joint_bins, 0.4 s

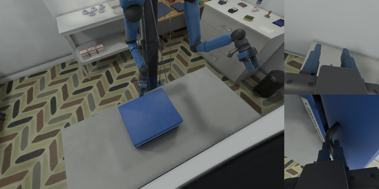R joints 7 -39 119 -34 -45 -69, 308 -333 901, 54 -47 -70, 78 -3 62, 12. L joints 10 19 118 3 -82 -3, 652 299 1198, 82 8 -57, 10 -100 0, 46. Torso joints 789. Base. Camera 862 -534 1823, -52 20 -83, 46 88 -8

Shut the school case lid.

130 128 128 133 128 122 24 128 128 128 128 128 128 124 128 128 128 128
